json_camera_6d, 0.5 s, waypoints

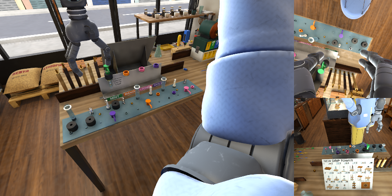R -233 -138 567, 0 76 65, -77 41 -48, 109, tips 0 -70 177, 15 61 178, -15 61 178. Base. Camera 1374, 0 -75 -66
{"arm": {"position": [-0.233, -0.138, 0.567], "rotation": [0.632, 0.508, -0.585, -0.775, 0.412, -0.479], "gripper": 0.109, "thumb": [0.000, -0.070, 0.177], "index": [0.015, 0.061, 0.178], "middle": [-0.015, 0.061, 0.178]}, "base": [0.000, 0.000, 0.000]}

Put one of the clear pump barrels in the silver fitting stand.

{"arm": {"position": [-0.329, -0.081, 0.577], "rotation": [0.536, 0.563, -0.630, -0.844, 0.322, -0.430], "gripper": 0.070, "thumb": [0.000, -0.052, 0.177], "index": [0.015, 0.038, 0.178], "middle": [-0.015, 0.038, 0.178]}, "base": [0.000, 0.000, 0.001]}
